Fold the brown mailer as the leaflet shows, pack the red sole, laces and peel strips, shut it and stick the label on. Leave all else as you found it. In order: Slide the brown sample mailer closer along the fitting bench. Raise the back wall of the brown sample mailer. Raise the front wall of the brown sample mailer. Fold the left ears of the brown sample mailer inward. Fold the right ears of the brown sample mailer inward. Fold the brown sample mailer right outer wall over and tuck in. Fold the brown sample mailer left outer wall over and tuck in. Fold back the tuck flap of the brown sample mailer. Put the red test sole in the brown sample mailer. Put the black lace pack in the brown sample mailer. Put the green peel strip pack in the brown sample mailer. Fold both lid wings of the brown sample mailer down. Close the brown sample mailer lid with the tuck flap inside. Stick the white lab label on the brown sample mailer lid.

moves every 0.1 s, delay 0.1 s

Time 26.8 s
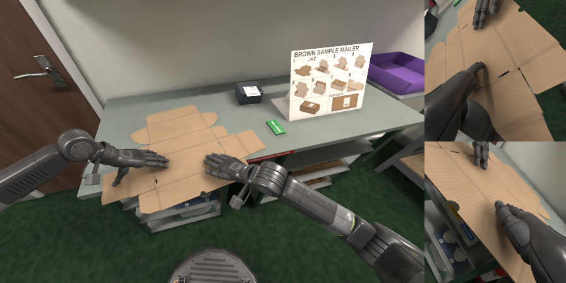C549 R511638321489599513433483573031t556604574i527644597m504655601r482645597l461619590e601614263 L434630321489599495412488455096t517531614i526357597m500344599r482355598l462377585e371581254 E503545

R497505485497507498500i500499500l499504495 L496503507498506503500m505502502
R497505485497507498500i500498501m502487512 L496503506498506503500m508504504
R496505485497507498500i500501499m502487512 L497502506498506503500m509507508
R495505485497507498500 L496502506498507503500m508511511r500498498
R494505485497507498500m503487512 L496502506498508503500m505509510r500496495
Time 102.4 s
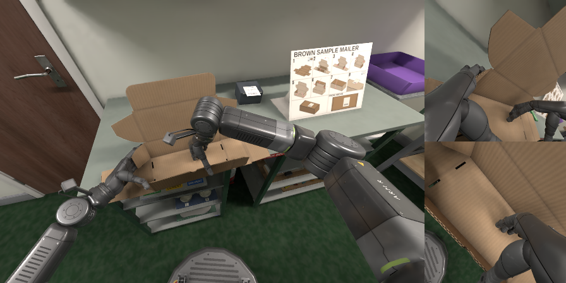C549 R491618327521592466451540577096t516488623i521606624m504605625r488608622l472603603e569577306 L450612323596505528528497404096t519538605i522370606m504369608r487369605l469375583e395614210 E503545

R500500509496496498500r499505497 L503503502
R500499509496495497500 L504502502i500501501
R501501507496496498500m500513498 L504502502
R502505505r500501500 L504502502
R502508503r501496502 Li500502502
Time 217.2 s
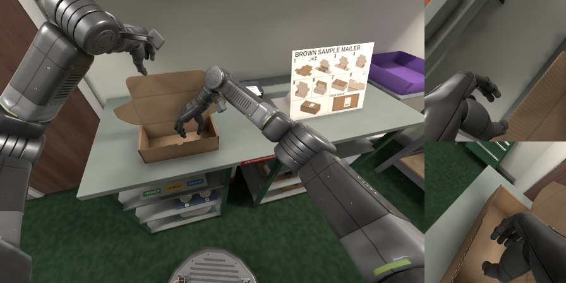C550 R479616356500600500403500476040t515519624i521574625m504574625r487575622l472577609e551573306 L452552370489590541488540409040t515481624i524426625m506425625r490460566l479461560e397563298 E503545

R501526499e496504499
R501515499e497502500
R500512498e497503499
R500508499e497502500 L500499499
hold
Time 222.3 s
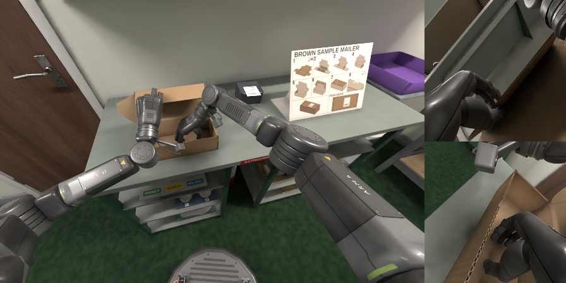C549 R478626357499600501403499475037t515522624i521573625m504574625r487575622l472577609e549574307 L449585373475517595472593476003t518457623i525436627m506441628r490457556l478459551e391601273 E503545

hold
Rt501495501
Rt501495501
Rt501494501i500506500
hold
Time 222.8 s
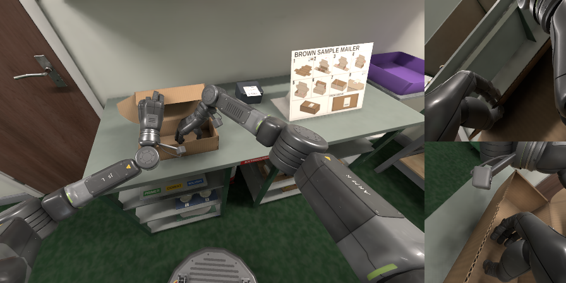C549 R478626357500600501403500475039t515521624i522576625m504574625r487575622l472577609e549574307 L449586373475514596471594479003t518457622i525437627m508440628r490457556l478459551e392602273 E503545

Rt501493501
Ri500502501
Ri500500501 Lt499490496m498516493
L504504495492501499500t499495498i499507498m499508497e494494499
Ri499499500 L506492489486501498500t500501500i500499500m500499500
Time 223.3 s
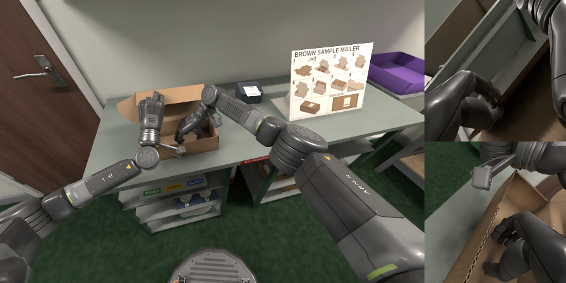C549 R477626357499600501403500475042t515519625i522577626m504574625r487575622l472577609e549574307 L450586373475515596472593478004t518457623i525436627m508440628r490457556l478459551e392601273 E503545

Rt501494500 L506481483481501497500
L505474480479501496500t500502500i500499500m500498500
R504506500i499499500 L502471479480500496500t500502500i500498500m500498500
Rt501499500i500498500 L499470479481500496500t500504500i500497499m500496499e488473509
Rt500506499i500495499m500499500 L496471479481500496500t499511501i499495498m500491498r500501502l501502502
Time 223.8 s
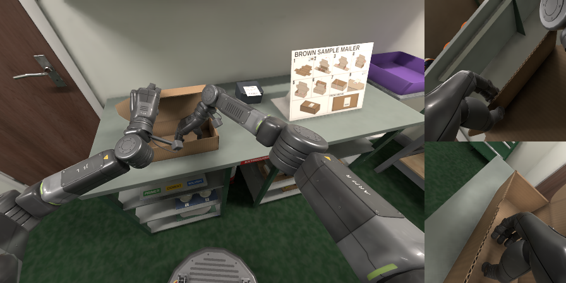C549 R477626356499600500403499475044t515517624i521577626m504574625r487575622l472577609e549574307 L451575363478545587478584451010t518460623i525433627m508437628r490457556l478459551e386592275 E503545

Rt501512499i500493499m500498500 L495472479481500496500t498517502i499492499m499489498r500502506l500502505
Rt501516497i500490498m500497499 L496479483485500497500t497515501i499495499r500502504
L499489491t498510501i500499500m499497499r500501507
Rt500511499i500496500 Lr500501505l501500502
Rt500500501i500500501m500500501 Li500501500r500501505
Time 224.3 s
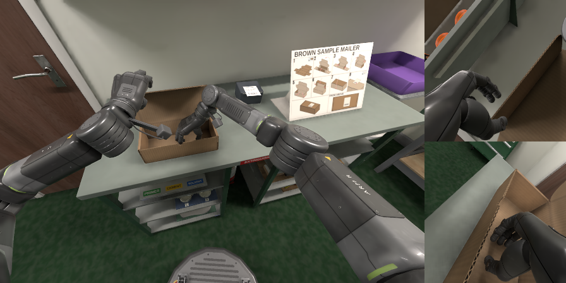C549 R478627356499600500403499475023t516531622i521568624m504571624r487575622l472577609e549574306 L449568356480562576481574435035t516477624i524427626m507428626r490459564l478461556e384584278 E503545

Rt499488503i500506502m500504502 Lr500500502l501500502
Rt499485502i500508502m500503501 Lr500500501l500500502
Rt498483502i500510502m500504501
Rt498484501i500509501 Ll500500502
Rt499486501i500510501m500502501 L502500500
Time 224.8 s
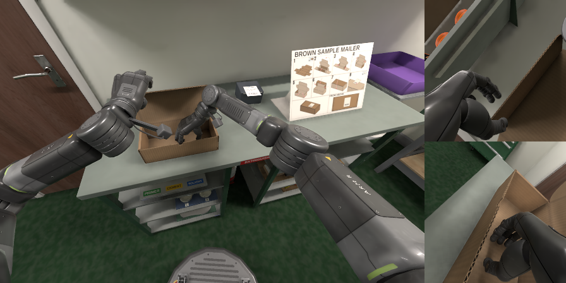C549 R478626357499600500403499475038t515520624i521572625m504574625r487575622l472577609e549574307 L449568356480562576481574435035t515478625i524428626m507428625r490460566l479461559e384584278 E503545

Rt499488501
Ri500508501
Rm500502500
Rt500495500
R502504499t500498500 L501499497498501499500
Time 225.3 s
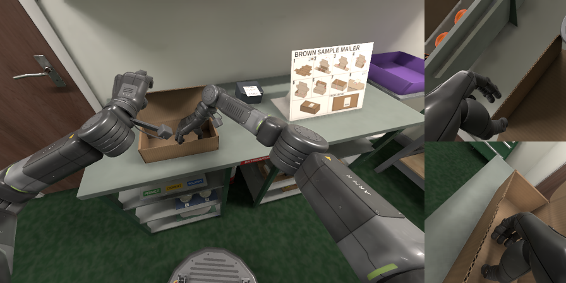C549 R478626357499600500403499475048t514513625i521576626m504576625r487575622l472577609e549574307 L449568356480562576481574435035t515478625i524428626m507428625r490460566l479461560e384584279 E503545

R503498497t500499500i500504500m500499500 L500498488492502498500
R502488495t500501501 L498497477486502498500
R500470492503502501500t500504500i500502500e520487505 L498496471483503497500
R499454490507503502500t501506500i500496500 L499497469482503497500
R501449490513504503500i500495500 L499501472481504497500
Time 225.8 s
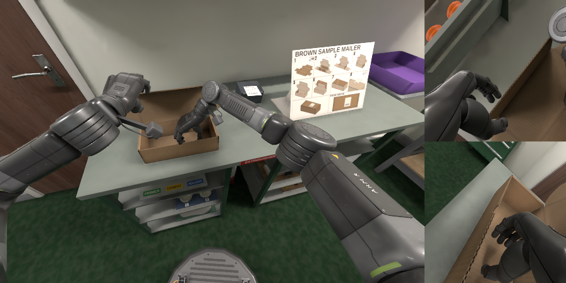C550 R478617354499600504403500477046t515516625i521579626m504575625r487575622l472577609e557570307 L449568346486577562481560422035t515478625i524428626m507428625r490460566l479461560e382578277 E503545

R503453488515503504500t500504500 L499507476481504497500
R510459480512502504500 L498513482482503497500e492489493
R516464470507500502500 L498518485481503497500
R523472463501498500500i500499500 L498521488481503497500
R527480460496497499500 L498523490482503497500
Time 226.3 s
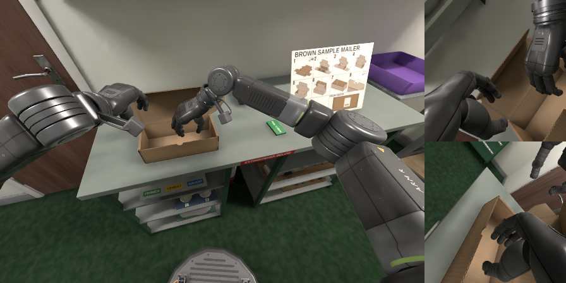C549 R483598344495598521402500479040t515519625i521575626m504575625r487575622l472577609e575564307 L448576336494593536479534408035t515478625i524428626m507428625r490460566l479461560e378574275 E503545

R535490464493500499500e537496490 L497525492482503497500
R542497469492502499500 L497526492482503497500
R547502475491504499500 L498526492482503496500
R549505477491505499500 L499523492483503497500
R549506478491506499500 L499514494489502498500
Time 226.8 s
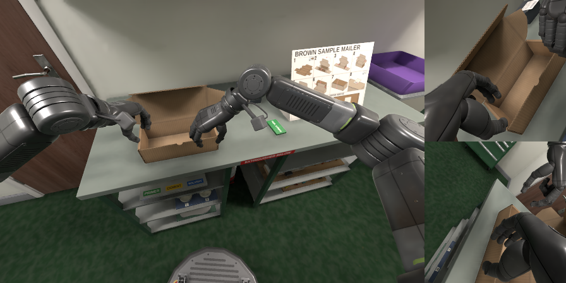C550 R502596330497600509402499483040t515519625i521574626m504575625r487575622l472577609e595564299 L446589332500600507475507403035t515478625i524428626m507428625r490460566l479461560e376575272 E503545

R548506478491506499500e541505473 L500505497
R549506478491506500500e539502471
R549506478491505500500e537502469 L501499499
R548506478491505499500e536502467
R548506479492506499500e533501465
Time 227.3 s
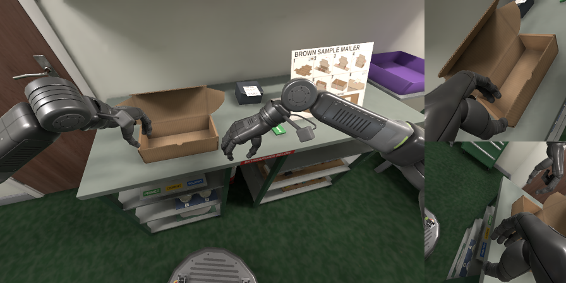C550 R526600319498600495400497493040t515519625i521574626m504575625r487575622l472577609e614566285 L446590331501600503474503403035t515478625i524428626m507428625r490460566l479461560e376575271 E503545

R548506478492506499500e532498463
R549506478491506499500
R549506478491506499500
R549506479492506500500
R548506479492505500500
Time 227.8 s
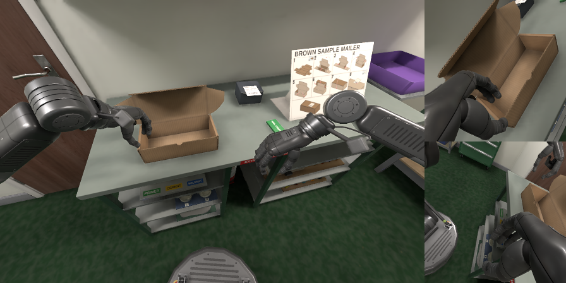C550 R551603308497598480400498504040t515519625i521574626m504575625r487575622l472577609e628565265 L446590331501600503474503403035t515478625i524428626m507428625r490460566l479461560e376575271 E503545

R548507479492505499500
R548506479491505499500
R543506480492505499500
R528503487
R511501495498502499500
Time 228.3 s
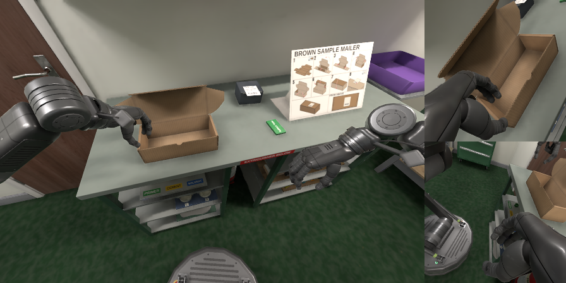C549 R570606299496595470401499511040t515519625i521574626m504575625r487575622l472577609e635562248 L446590331501600503474503403035t515478625i524428626m507428625r490460566l479461560e376575272 E503545

hold
hold
R499499500
hold
hold
L498500500
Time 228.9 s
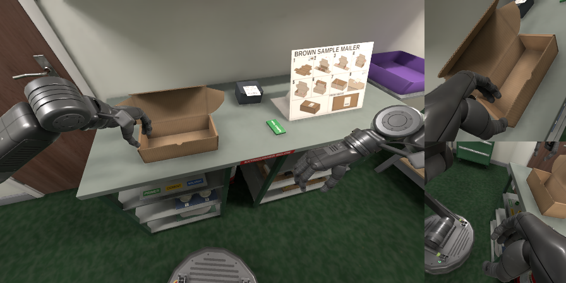C550 R570606299496595469401500512040t515519625i521574626m504575625r487575622l472577609e635562248 L446590331501600503474503403035t515478625i524428626m507428625r490460566l479461560e376575272 E503545

L498500500
hold
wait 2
Rt500496500i500506501m500502500r500498499
Rt500486501i501516501m500511501r501484492l501492499
Rt500475500i502522500m501522501r502470476l505472488
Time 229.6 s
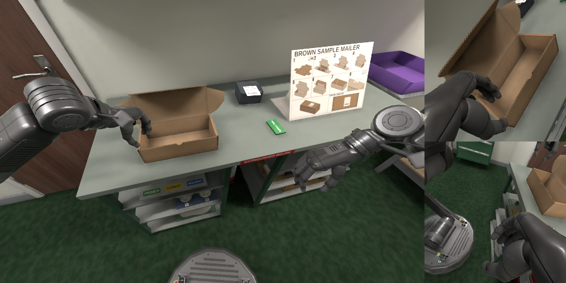C550 R570606299496595469401500512044t515518625i521577626m504576625r487574621l472577609e635562248 L446590331501600503474503403035t515478625i524428626m507428625r490460566l479461560e376575271 E503545

Rt501475499i502521499m502527500r502469457l506464470
Rt500481497i502517497m502521499r503482456l504472457
Rr502494473l503490463
Rr500499490l501498483
Rr500500494l502500494
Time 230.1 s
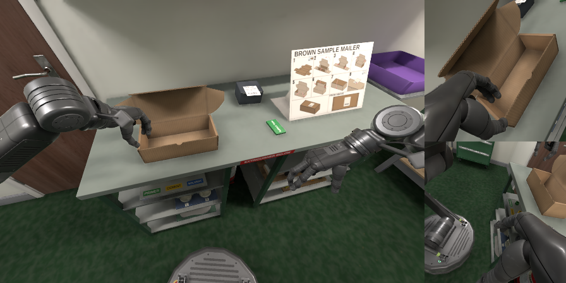C550 R570606299496595469401500512096t515489623i523602625m506605626r490540571l478539564e635562248 L446590331501600503474503403035t515478625i524428626m507428625r490460566l479461560e376575271 E503545

Rl501500497
Rr500500498l501500498 B500498502
Rr500500499l500500499 B499494504
Rl500500499 B499489506
B499485507
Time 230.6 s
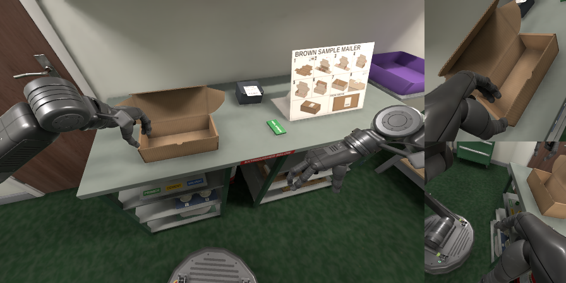C550 R570606299497595469401500512096t515488623i523602626m506606626r490540567l479538561e637562248 L446590331501600503474503403035t515478625i524428626m507428625r490460566l479461560e377575271 E503545

B498481509
B498477511
B498474514
B498469516
B497466518
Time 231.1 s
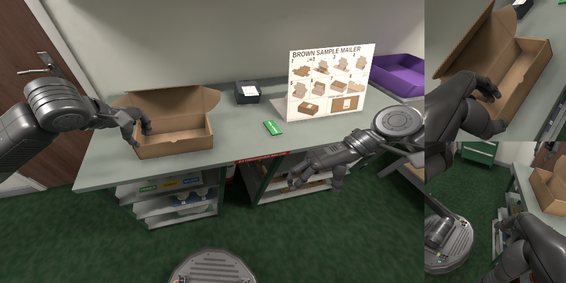C550 R570606299497595469401500512096t515488623i523602626m506606626r490540566l479539560e637562249 L446590331501600503474503403035t515478625i524428626m507428625r490460566l479461560e377575270 E503545

B497462520
B496458522
B496455523
B496452524
B497449526
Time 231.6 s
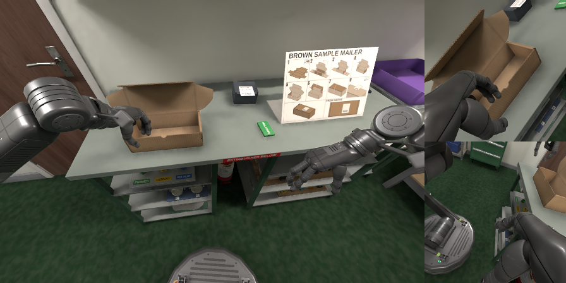C549 R570606299496595469401500512096t515488623i523602626m506606626r490540566l479539560e638562249 L446590331501600503474503403035t515478625i524428626m507428625r490460566l479461560e378575270 E503545

B496445529
B496444530
B496441531
B496438532
B495435533
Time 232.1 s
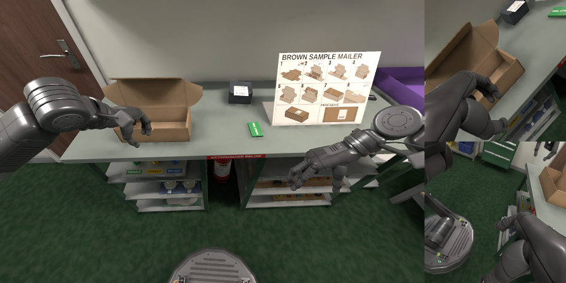C549 R570606299497595469401500512096t515488623i523602626m506606626r490540566l479539560e639562249 L446590331501600503474503403035t515478625i524428626m507428625r490460566l479461560e379575269 E503545

B495434534
B496432535
B496431536
B496429536
B495428537
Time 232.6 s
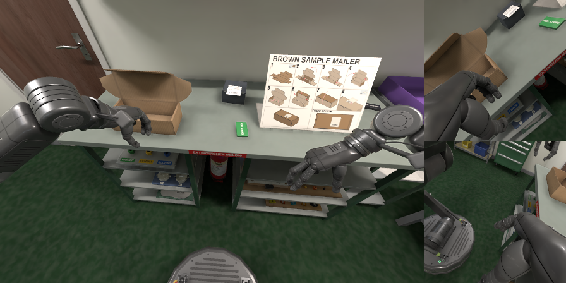C549 R570606299496595469401500512096t515488623i523602626m506606626r490540566l479539560e639562250 L446590331501600503474503403035t515478625i524428626m507428625r490460566l479461560e379575269 E503545

B495429537
B495428537
B496427537
B496427538
B495428538
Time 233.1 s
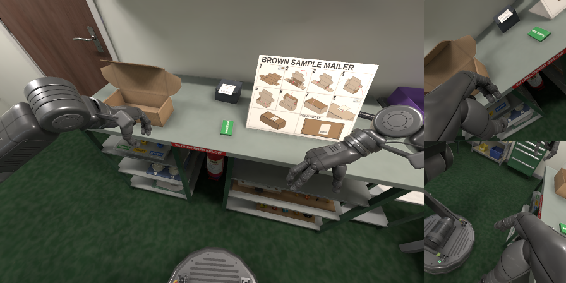C549 R570606299496595470401500512096t515488623i523602626m506606626r490540566l479539560e635562248 L446590331501600503474504403035t515478625i524428626m507428625r490460566l479461560e375575271 E503545

B495428538
B495429537
B496430536
B496430535
B496431535
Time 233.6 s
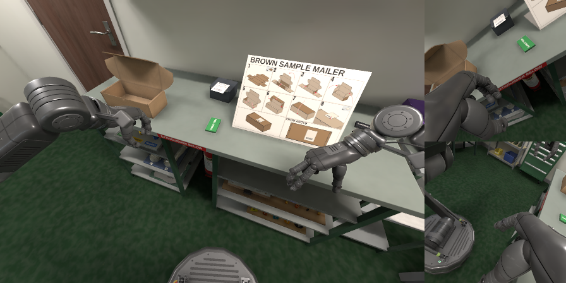C549 R570606299496595470401500512096t515488623i523602626m506606626r490540566l479539560e635562248 L446590331501600503474504403035t515478625i524428626m507428625r490460566l479461560e375575271 E503545

B495432535
B495436534
B495437533
B496440531
B496442530
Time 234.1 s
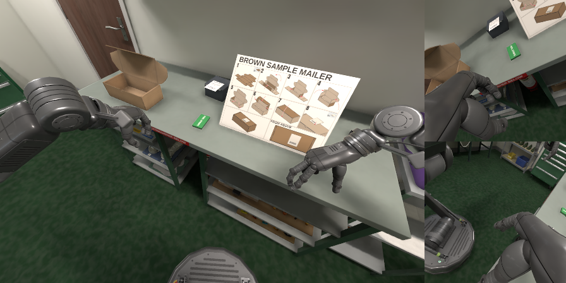C549 R570606299496595470401500512096t515488623i523602626m506606626r490540566l479539560e638562250 L446590331501600503474503403035t515478625i524428626m507428625r490460566l479461560e378575270 E503545

B496446528
B496447527
B497450525
B497454524
B497457523
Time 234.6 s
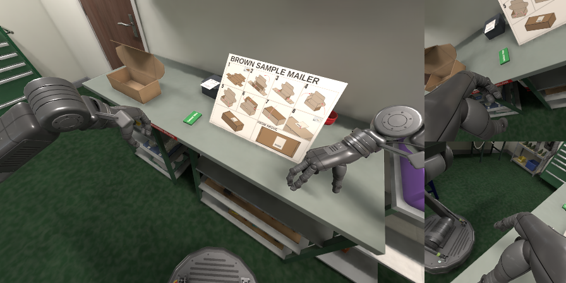C549 R570606299496595470401500512096t515488623i523602626m506606626r490540566l479539560e635562248 L446590331501600503474503403035t515478625i524428626m507428625r490460566l479461560e375575271 E503545

B497460521
B497465518
B497468516
B497472515
B498476513
